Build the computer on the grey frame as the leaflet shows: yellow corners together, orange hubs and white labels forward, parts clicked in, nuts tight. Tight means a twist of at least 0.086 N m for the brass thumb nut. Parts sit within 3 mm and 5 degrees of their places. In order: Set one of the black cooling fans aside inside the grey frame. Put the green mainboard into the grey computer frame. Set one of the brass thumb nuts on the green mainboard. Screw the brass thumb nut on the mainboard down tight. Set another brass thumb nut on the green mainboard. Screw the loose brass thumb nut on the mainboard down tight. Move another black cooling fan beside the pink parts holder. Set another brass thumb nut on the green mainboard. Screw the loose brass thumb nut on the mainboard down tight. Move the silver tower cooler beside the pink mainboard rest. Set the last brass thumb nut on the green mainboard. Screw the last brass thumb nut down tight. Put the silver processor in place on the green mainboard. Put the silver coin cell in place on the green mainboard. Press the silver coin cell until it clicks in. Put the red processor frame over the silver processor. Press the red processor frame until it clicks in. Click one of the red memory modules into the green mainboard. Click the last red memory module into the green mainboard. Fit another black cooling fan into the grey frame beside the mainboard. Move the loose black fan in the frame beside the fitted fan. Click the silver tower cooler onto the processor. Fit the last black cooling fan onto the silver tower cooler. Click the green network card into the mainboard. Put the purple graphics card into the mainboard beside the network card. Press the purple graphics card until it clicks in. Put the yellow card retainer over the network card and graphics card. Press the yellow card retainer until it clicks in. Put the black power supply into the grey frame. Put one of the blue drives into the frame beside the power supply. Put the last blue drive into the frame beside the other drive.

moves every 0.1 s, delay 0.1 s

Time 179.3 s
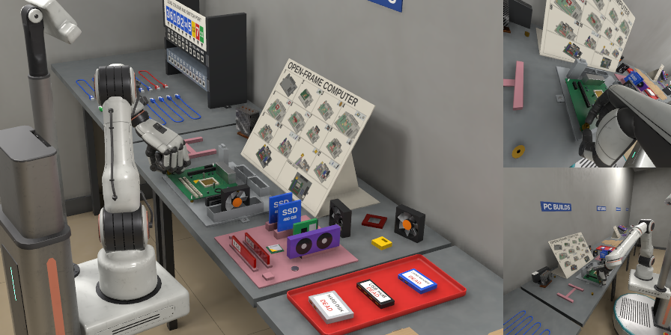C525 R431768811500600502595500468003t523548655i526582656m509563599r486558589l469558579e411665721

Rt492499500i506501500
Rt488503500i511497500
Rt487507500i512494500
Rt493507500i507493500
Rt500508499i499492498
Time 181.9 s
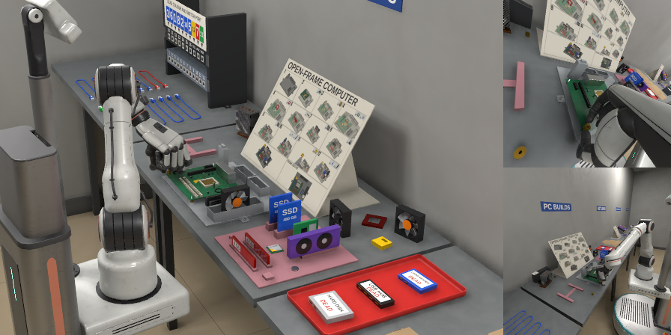C525 R431768812500600501595500468008t524545654i525586656m509563599r486558589l469558579e411665722

Rm500499505r500499504l500500502
Rt500505500i500496500m500500504r500500503l501498504
hold
Rt500505500i501495500
Rt500498500i501495500
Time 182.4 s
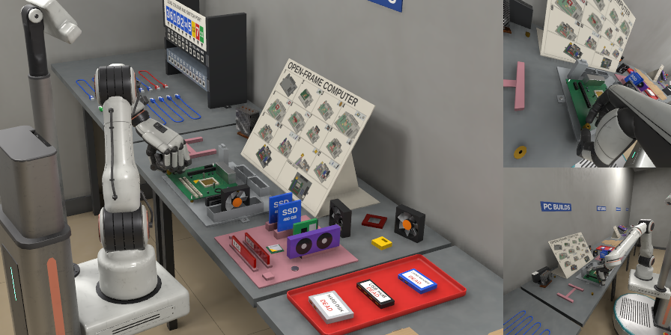C525 R431768812500600501595500468003t525548655i525584656m509562605r486557594l469555585e411665722

Ri501495500
Rt500501499i500499499
Rt500506498i500497498m500500497r500500497l501500497
Rt501510496i501494496m500500495r500500496l501501496
Rt501510496i501493496r500500496
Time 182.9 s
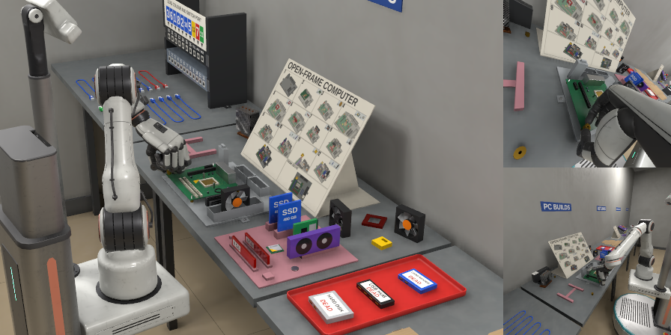C525 R431768812500600501595500468002t525548654i526581656m509562603r486557592l470555583e411665722

Rt501510496i501492496m500500495r500500496l501501496
Rm500500496r500500496
Rm500500496r500501496l501501497
Rm500500496r500501496l500501497
Rm500500496r500501496l500501497
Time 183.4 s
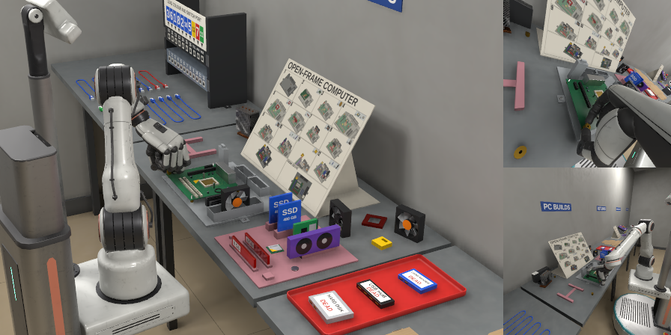C525 R431768812500600501595500468001t525549654i526581656m509562596r486558586l470557577e411665722

Rm500500496r500501496l500501497
Rm500501496r500501497l500501497
Rm500501497r499501497
hold
Rm500501499r499502499l500501499
hold
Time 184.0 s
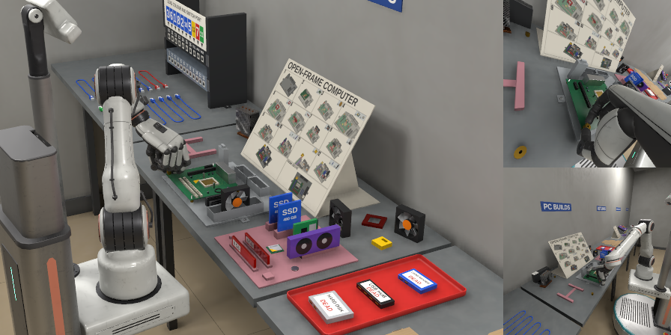C525 R431768812500600501595500468001t525549654i526581656m509564589r485560580l469560572e411665722

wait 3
Rt501506497i501494497m500500501r500500501l500500501
Rt500497500i500503500m500500503r500499503l500499502
Rt499495500i501505500m500499504r500499503l501499503
Rt495497500i505504500m500499504r500499503l501499503
Rt490501500i509500500m500500503r500500503
Rt488505500i511495500m500500503l501500502
Rt491506500i508494500r500500502
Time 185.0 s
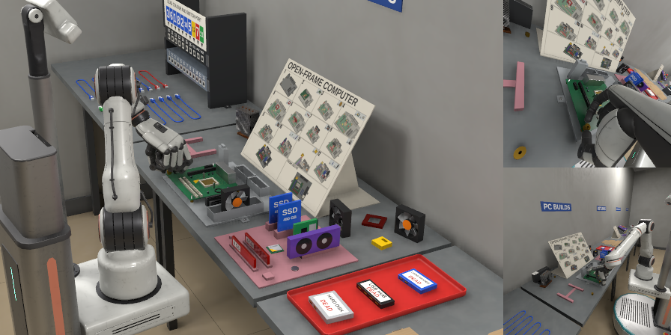C525 R431768812500600501595500468007t520546654i531585656m509563594r486559584l469559576e411665722

Rt497507499i502493499m500500502l500500501
Rt504509498i496491497r500499502l500500501
Rt508511497i494489496m500500501
Rt509508498i495493497m500500501l501500501
Rr500500501
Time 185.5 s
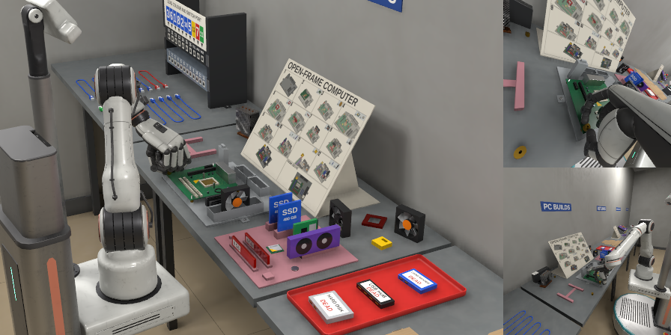C525 R431768812500600501595500468000t513554654i537576655m509563597r486558587l469559578e411665722

Rt509507497i495494496m500500501
Rt509507496
Rt511507496i495493495
Rt511508495i495493495l500500501
Rt511509495i495493495
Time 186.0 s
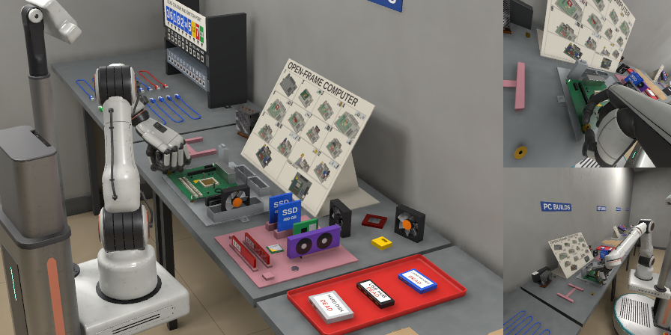C525 R431768812500600501595500468000t516552655i533578657m509563598r486558588l469558579e411665722

Rt511510495
Rt510510495m500500501
Rt507499500i499501500
Rt506496500i498504500
Rt505495500i498505500
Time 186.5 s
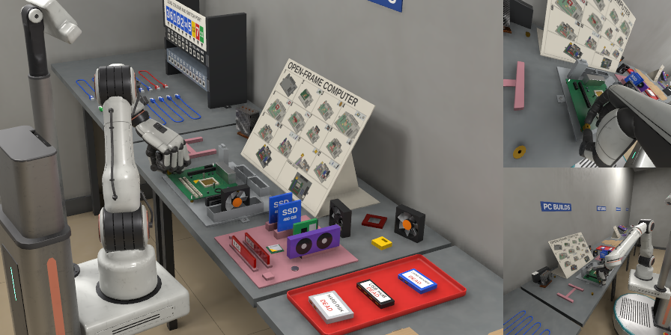C525 R431768811500600501595500468001t521549655i527580657m509563599r486558588l469558580e411665721

Rt499497499i501503499r500500501
Rt492500499i507501499
Rt487504500i512497500
Rt488506500i512495500
Rt494507500i506494500
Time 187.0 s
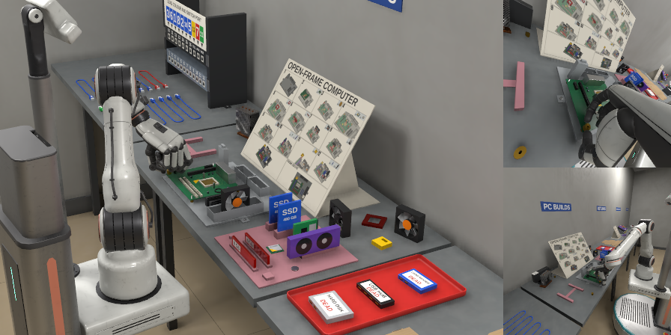C525 R431768812500600501595500468006t517546654i533584656m509563599r486558589l469558580e411665722

Rt501508499i498492498
Rt507510498i494489496
Rt508511497i494490496
Rt508507498i495493497
Rt509507497i495494496
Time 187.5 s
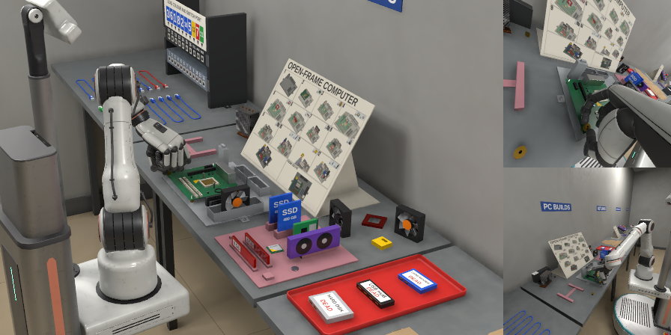C525 R431768812500600501595500468000t513554655i537576656m509563599r486558589l469558580e411665722

Rt509507496
Rt510507496i495493495
Rt511508495
Rt511508495i495493495
Rt510509495
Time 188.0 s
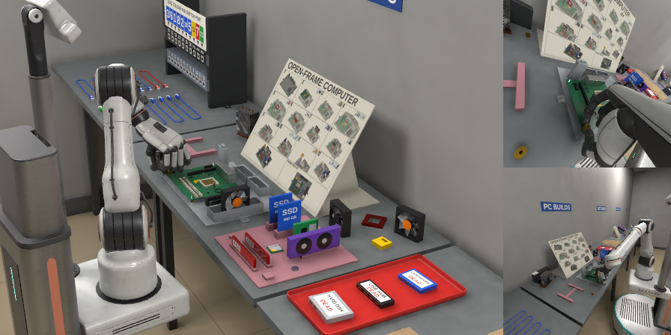C525 R431768812500600501595500468000t517551655i532579657m509563599r486558589l469558580e410665722

Rt510510495i497491494
Ri499492495
Rt506506497i500495496
Rt505499499i500502499
Rt505495500i499506500
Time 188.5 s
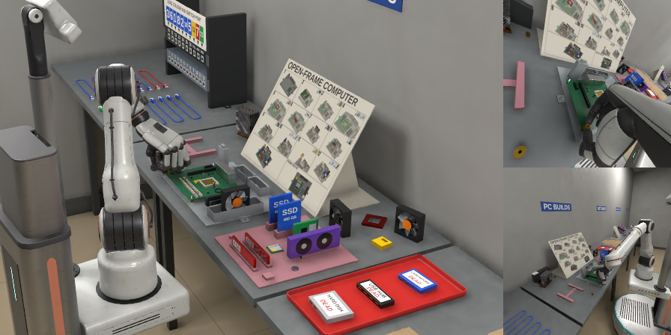C525 R431768811500600501595500469001t521550654i526580656m509563599r486558589l469558580e411665721

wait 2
Ri500501500
Rt499500500
Rt500501500
Rt500501500i500501500m500500503r500499502l500499502
Rt499501500r500499504
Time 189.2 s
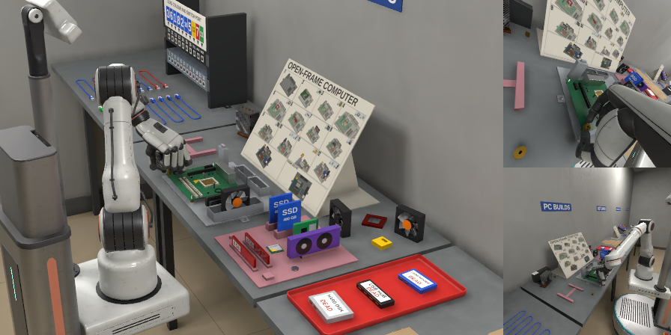C525 R431768812500600501595500468008t525545654i526586656m509563599r486558589l469558580e411665722

Rm500500503r500500503
R500499499500497499500t500502500i500499500m500499504r500500502l501498503
R501499499500493498500t500504499i500497499m500499501r500500499l501498501
R501500499499489498500t500501500i500499500m500499502r500500501l501499502
R501500498499487498500r500500501
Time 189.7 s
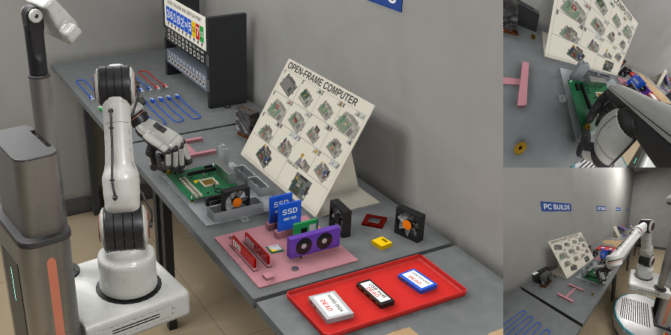C525 R431768812502600501597499475005t525547654i525585656m509562604r486557592l469556583e410664721

R500500498500488499500
R500500499501491499500
R501500499500494500500t499500501
R501499499500497500500
hold
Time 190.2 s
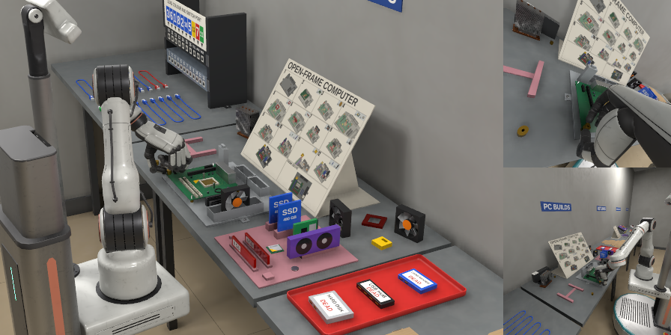C525 R431769811503600500600497493006t524547655i526586656m509562605r486557594l470556584e411662716

hold
Rt501504499i500498500
Rt501506499i500496500
Rt500500499
Ri500496500
Ri500496500
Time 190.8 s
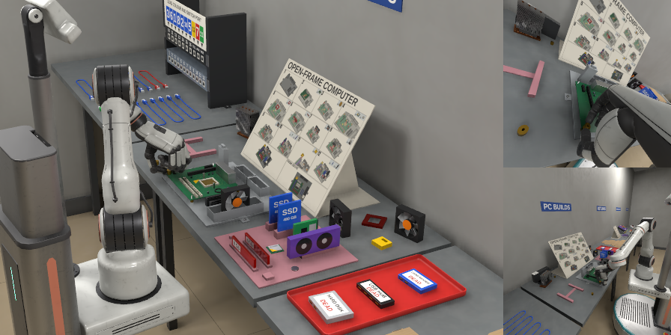C525 R431769811504600501600496493003t524548655i526583656m509562605r486557594l470556584e411662716

Ri500495500
Rt501506498i501497498
Rt502516494i502488493m500500496r500500496l500500497
Rt503525488i504480487m500499495l501500496
Rt504526487i505478486m500500495r500500496l501501496
Rt505526487i505477486m500500495r500500496l501501496
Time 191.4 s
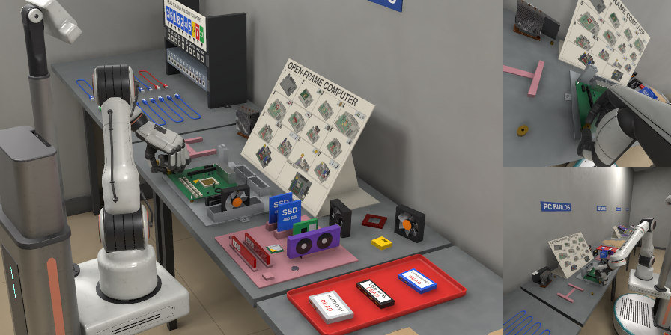C525 R431769811503600501600497493000t524550654i526579656m509561602r486557591l470556582e411662716

Rm500500496r500500496
Rm500500496r500501496l500501497
Rm500500496r500501496l500501497
Rm500500496r500501496l500501497
R500499499500501500500m500500496r499501496l500501497
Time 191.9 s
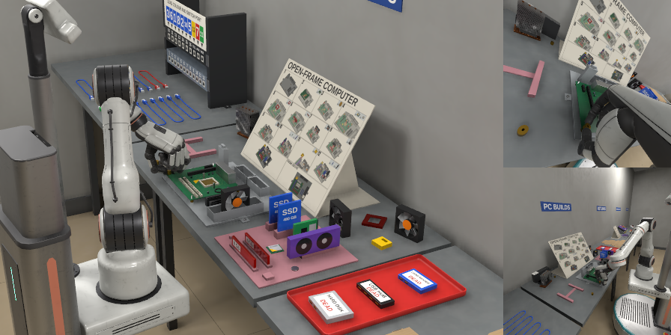C525 R431769811504600501600496493000t523550654i526579656m510562595r486558585l470558576e411662716

R500499499500504500500
R500499499501508500500m500502498r499502498l500501498
R500500499501510500500
R500500499500510500500
R500499499500509500500m500501499r500502499
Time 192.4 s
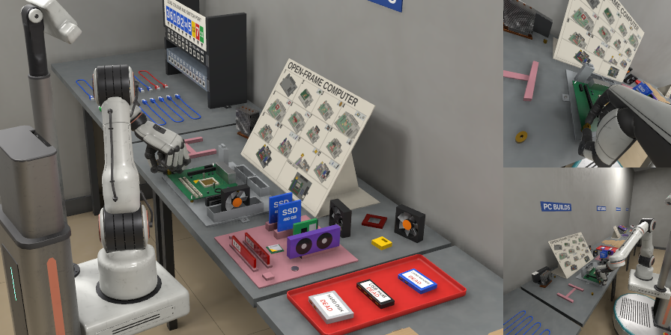C525 R431769812504600501599496483000t522550654i526579656m510563590r485560580l469559573e410663718

R500499499500509500500
R500500499500509501500
R500500499500509501500
R500499499500510500500
R500499500500510500500
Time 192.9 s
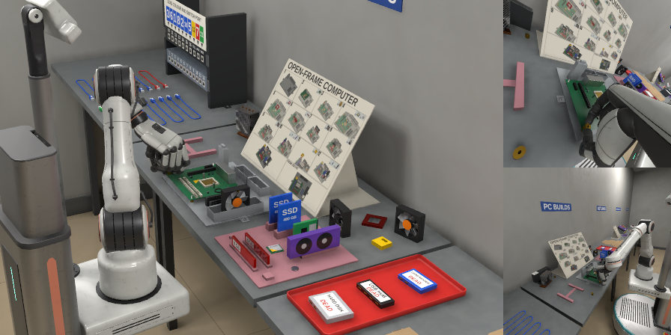C525 R431769811503600501594497467000t521550654i526579656m510564589r486561580l469559572e410665723

R500500500500509500500
R500499500500509500500
R500499501500509500500
R501499501499509501500
R501499501499509501500t510525487
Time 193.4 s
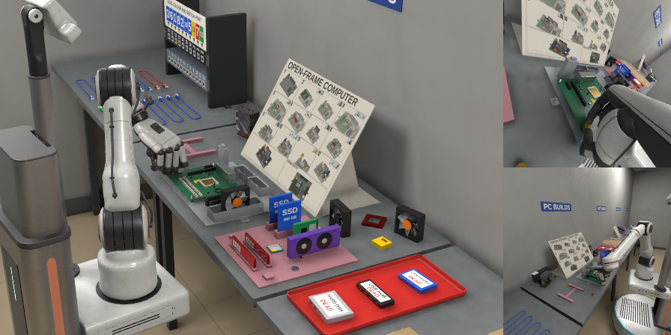C525 R431769811504600500587497450000t520551654i526579656m510564589r486561580l469559572e410668728

R501499501500509500500
R501499501500509500500
R501500501500508500500
R501499501500505500500
hold
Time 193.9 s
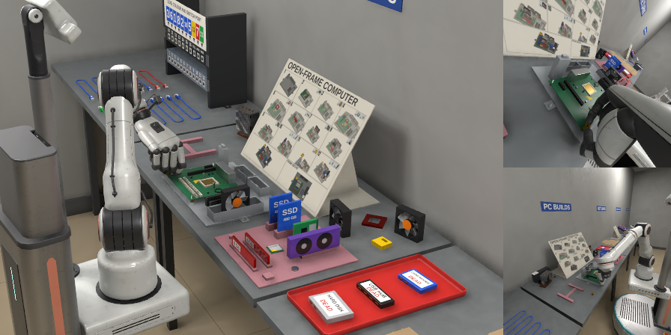C525 R430769811503600499577497436000t520551654i526579656m510564589r486561580l469559572e410670732

Rt511525486i505478487
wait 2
R501499500
R500499499t509520490i504483490
Rt503507497i501494497
Rt500499500i500500501
Rt500499500i500501500
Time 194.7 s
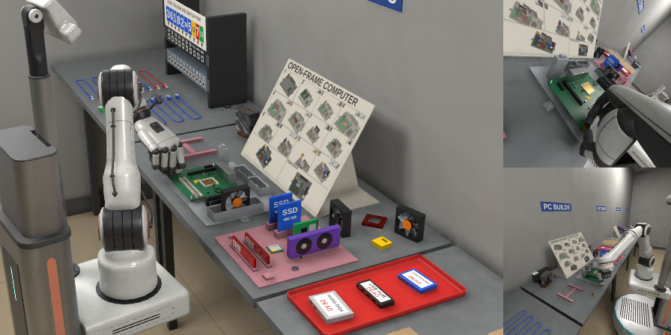C525 R430769811503600499576497435000t520550654i526579656m510564589r486561580l469559572e410671733

Rt500499500i500501500
Rt501498499i500502499
Rt501496499i500503499
Ri500503499
Rt500499500i499503500m500499502r500499501l500499501
Rt502501501i499503501m500499508r500497504l501498505
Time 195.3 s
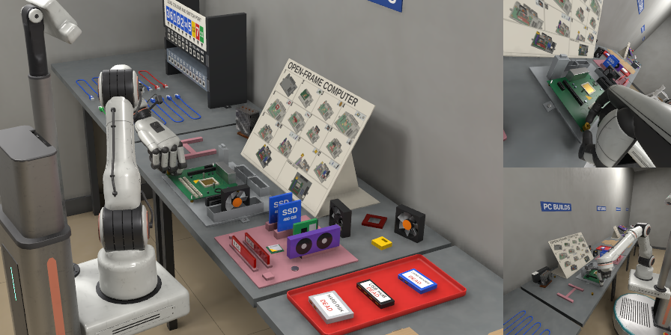C525 R430769811503600499576497435007t520545654i526584655m510564589r486561580l469559572e410671733

Rt503501501m499499508r500495506l500498504
Rt503501501m499500509r500498509l501498507
Rm500499507
Rt501500500m500498506r500499504l501500504
Rt501500500m500500503r500500503l501500502
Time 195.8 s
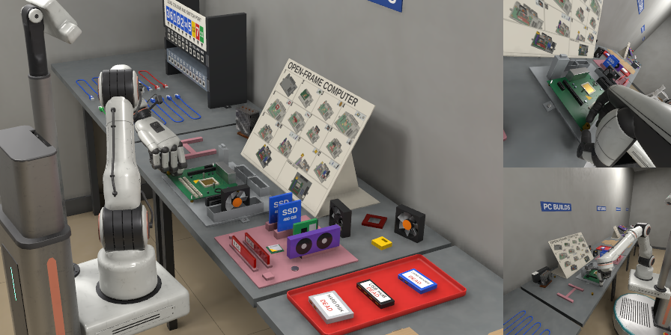C525 R430769811503600499576497435007t523546655i525587657m509562601r486557589l469556580e410671733

R500497499m500501503r500500503l500500502
R500488499m500501502l500500502
R499478501t501497500i500503500r500500502l500500502
R493471512501501500500t500496500i499504500
R486473524501502500500l501499501
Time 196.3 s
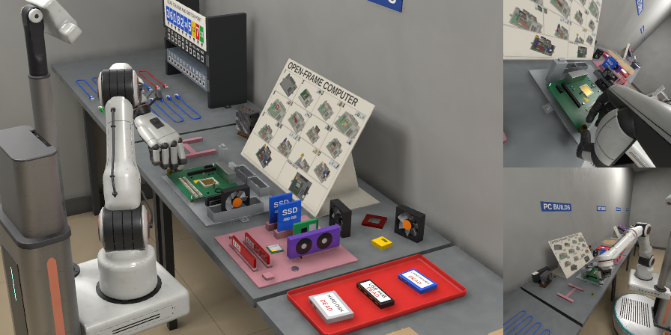C525 R430764811503600499576497435008t524546655i525588657m509562605r486557593l469556584e410670732

R479486536501502501500
R476501542501502502500
R477506541501502502500
R482505533501502501500
R487503524
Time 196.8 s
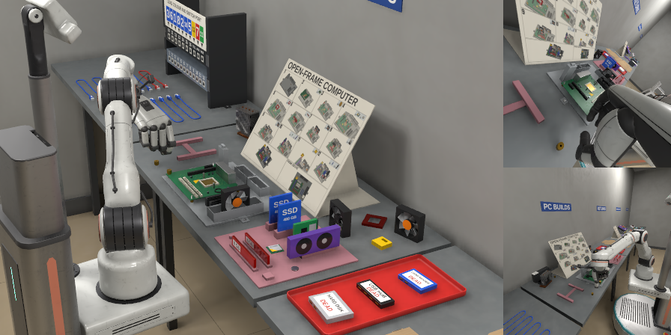C525 R419758830501600500573499432013t524542655i524591657m509562605r486557594l470555585e406682747

R492502515502500501500
R496501507502500501500
hold
hold
hold
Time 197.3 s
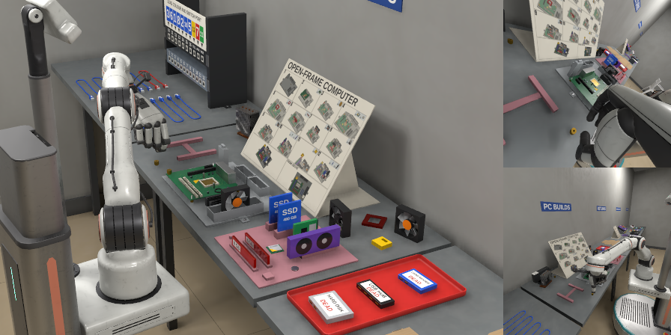C525 R415759837501600501573500431013t524542655i524591657m509562605r486557594l470555585e404690754

R501508500
R502519502
R504526503
R504527502500500501500
R503522501
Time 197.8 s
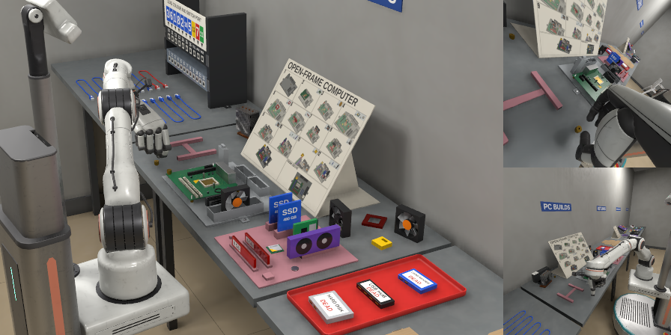C525 R416766839501600501573500431013t524542655i524591657m509562605r486557594l470555585e404692755

R502514501
R501506500
hold
hold
Rt500505500i500497500
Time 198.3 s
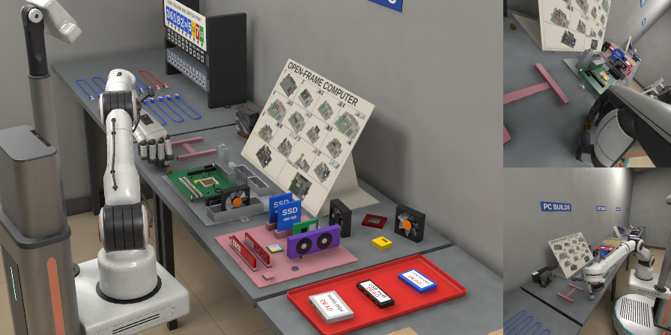C525 R417774840500600501573501431013t524542655i524591657m509562605r486557594l470555585e404694757

Rt500507500i500495500
hold
Ri501495500
Ri501495500
Rt500501500i501495500
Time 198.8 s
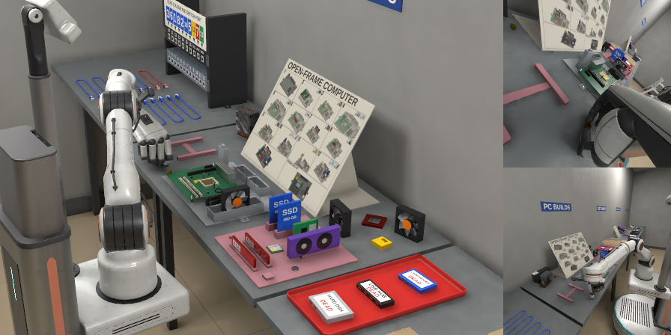C525 R417774840500600501573501431003t524549655i525585657m509562605r486557594l470555585e404693757

Rt500503500i500495500
Rt501503498i501496498r500500499
Rt502513493i502487492m500500496r500501496l500501497
Rt503522487i504479486r500500496l501500496
Rt503523488i505478486m500500495r500500496l501501496
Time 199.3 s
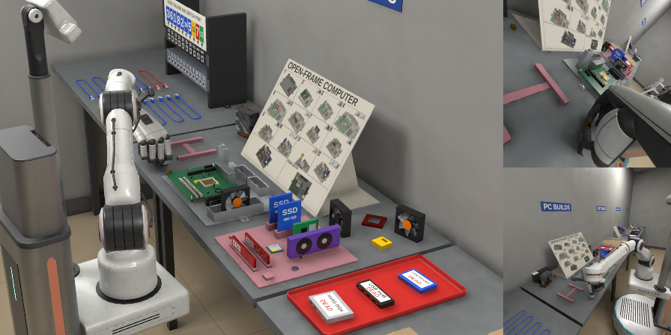C525 R417774840500600501573501431000t525551653i526581656m509562603r486557591l470556583e404693757

Rt503523488i504477486m500500495r500500496l501501496
Rt504522489r500500496
Rm500500496r500501496l500501497
Ri504477486m500500496r500501496l500501497
R500497499
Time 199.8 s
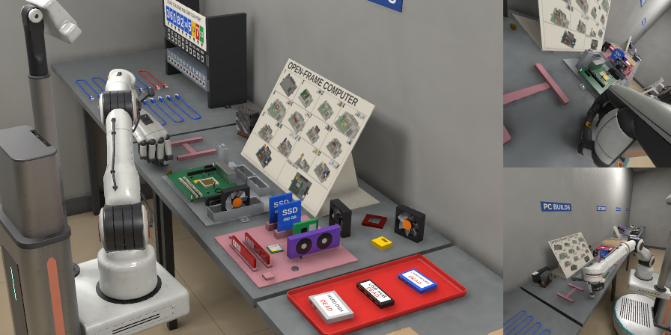C525 R417774840500600501573501431000t524552652i527581656m509562596r486557585l470557577e404693757

R500489499m500500496r499501496l500501497
R502479495
R509475480500499499500m500501497r500501497l500501497
R517475465m500502498r500502498
R521476456499499499500
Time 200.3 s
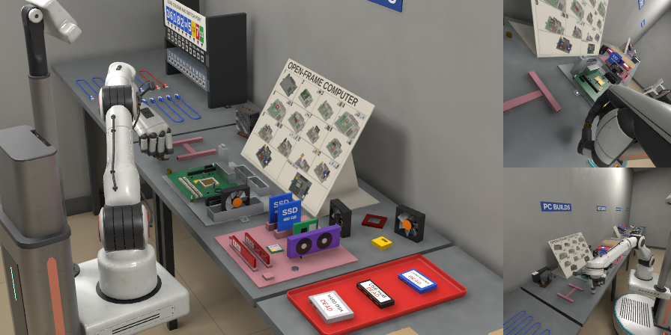C525 R420765834501600501573500432000t525552653i526581656m509563590r486559580l469559573e405688753

R521478454498498499500
R522479453497498498500
R523481453
R523486450497499498500
R524491449497498498500
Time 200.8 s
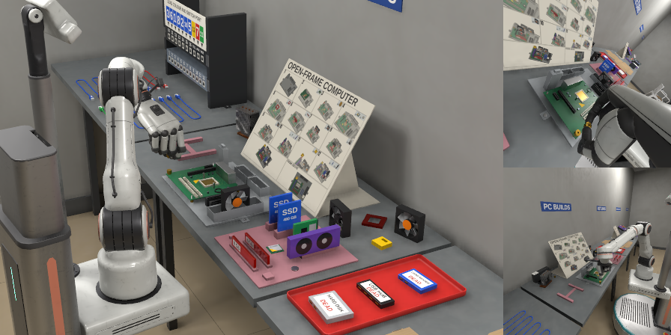C525 R432754809502600500575499434000t525552653i526581656m509564590r486560580l469559572e411669729

R524496449
R524501450498499498500
R524505450497499497500
R523507451497499497500
R520506459498499498500
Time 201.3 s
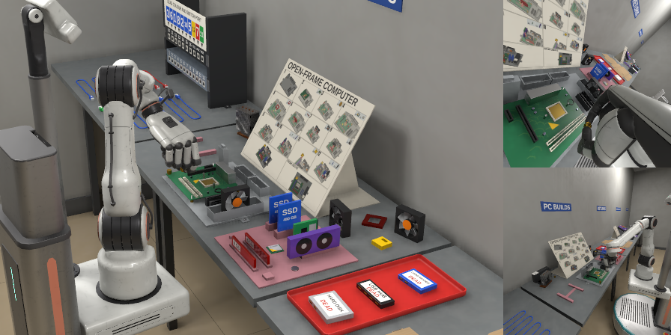C525 R445755782505600498577495437000t525552653i526581656m509564590r486560580l469559572e415659705

R516506465498499498500
R510507479
R504509491
R502507497
R501502499499500500500
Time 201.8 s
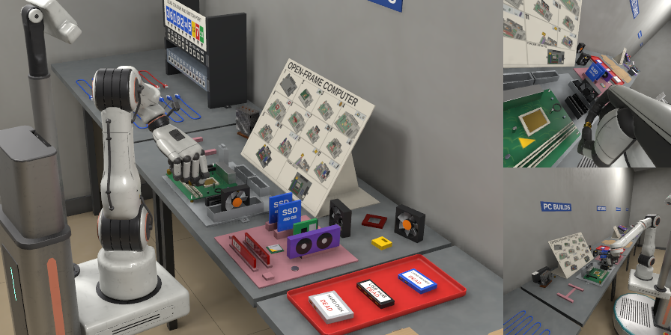C525 R451759770507600496578492438000t525552653i526581656m509564590r486560580l469559572e416657693

hold
hold
R500509499
R500517499499500499500
R500517499
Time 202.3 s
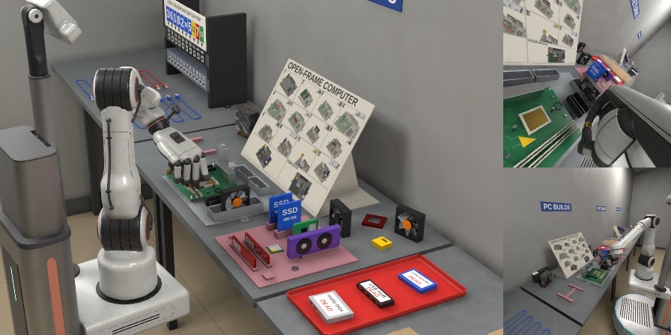C525 R451762770507600495578492438000t525552653i526581656m509564590r486560580l469559572e416658695

R500512499
R500506498
hold
hold
hold
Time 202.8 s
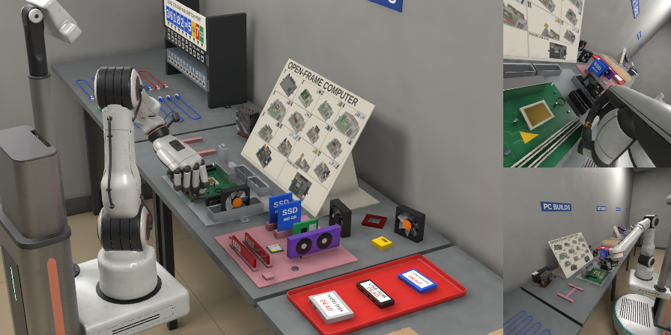C525 R451766770508600495578491438000t525552653i526581656m509564590r486560580l469559572e416658698

R501500499
R501501499
R500502499
hold
R500501499
hold
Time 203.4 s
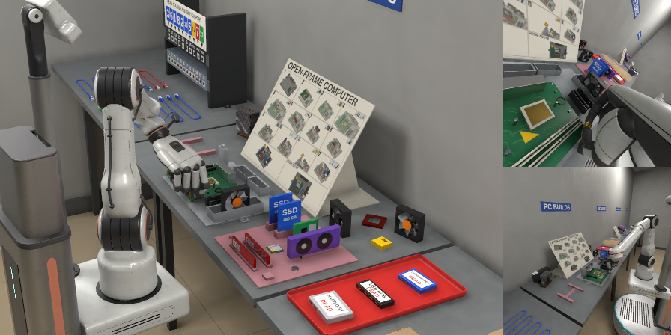C525 R451767770508600495578491438000t525552653i526581656m509564590r486560580l469559572e416658698

R501501499
R501501499t503522490m500500499r499502500
R500501499
R500501499
R500501499
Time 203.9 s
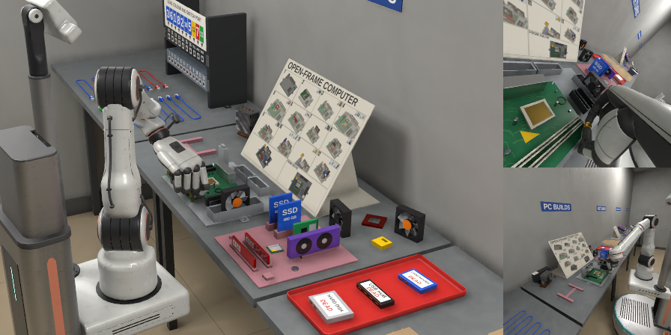C525 R451768770508600495578491438000t524552653i526581656m509564589r485561580l469559572e416658699

R500501499
R500501499
R500501499
R500501499
hold
R500501499
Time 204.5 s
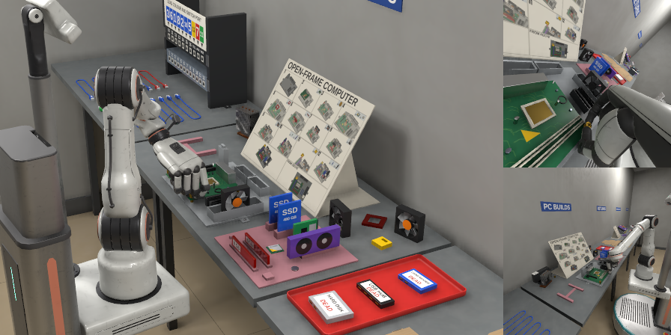C525 R451769770508600495578491438000t524552653i526581656m509564589r485561580l469559572e416658699

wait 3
R500500499t503517493i504481489
R500499499t501506498i501493497
Rt500499500i500500501
R500500499i500501500
Rt500499499i500501499
Rt500498500i500502499
Rt500497500i500502499
Rt500497500i500502500
Rt500499500
Ri499502501m500498507r501500504l499499502
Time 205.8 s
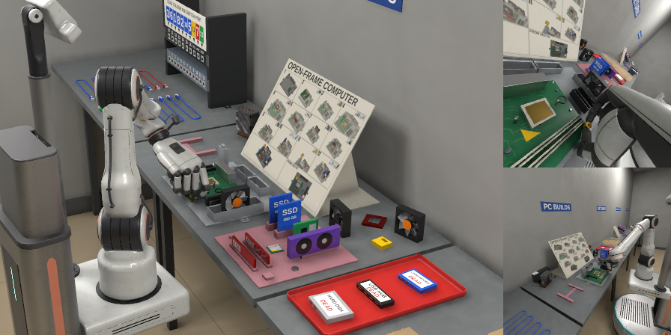C525 R451769770508600495578491438006t524548653i526585656m509564589r485561580l469559572e416658699

Rt500499501m500499508r501497508l500497508
Rm500499508r501498505l500498506
Rt500499501m500500509r500497507l502497505
Rr499498506l502498504
Rm500499505r499499506
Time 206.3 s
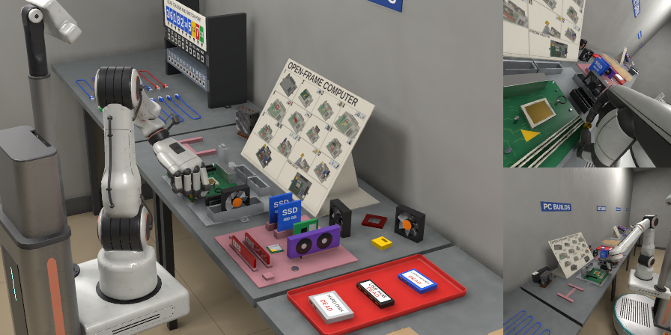C525 R451769770508600495578491438007t524546654i525587657m509562599r486559587l469556579e416658699

Rm499500503l501500503
R501498498501503501500r500500502
R502496498502505502500l500501502
R502496499502504502500
hold
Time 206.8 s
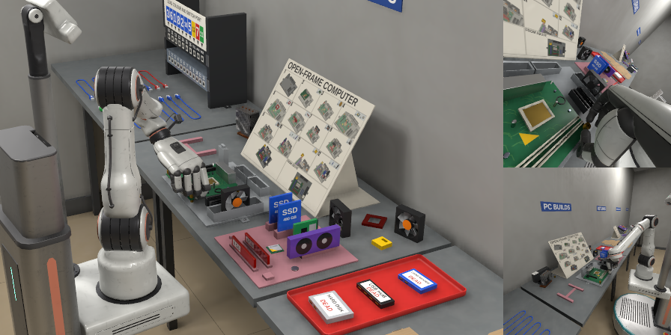C525 R451768770506600496576493435007t524546654i525588657m509562605r486557594l470555584e416658699

hold
hold
Rt501505500i501495500m500500501
hold
Ri501494500
Rt500498500i500494500
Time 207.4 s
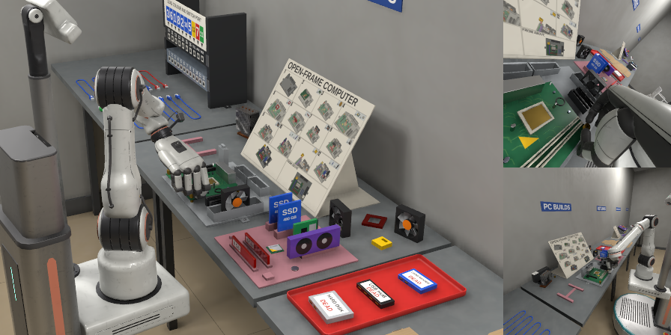C525 R451768770505600497575494434003t525549655i526584657m509561605r486557594l470555585e416658699

Ri500494500
Rt500501499i500498498
R500500499t501506497i501496496m500500496r500500496l500501497
Rt501510496i501493495m500499495l501501496
Rm500500495r500500496
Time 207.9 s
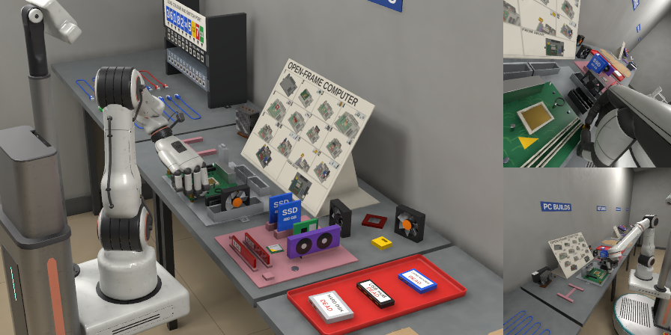C525 R451768770505600497575494434001t525548654i526581656m509562604r486557593l470556584e416658698

Rt501509497m500500495r500500496l501501496
Ri501492496m500500495r500500496
Rm500500496r500501496l501501497
Rm500500496r500501496l500501497
Ri501492497m500500496r500501496l500501497
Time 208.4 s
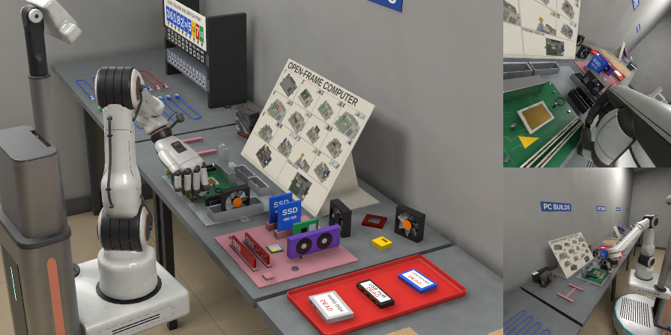C525 R451768770505600497575494434000t524550654i526580656m509561596r486557586l470557578e416658699

Rm500500496r500501496l500501497
hold
Rm500502498r499501497l500501498
hold
Rm500502498r499502498
hold
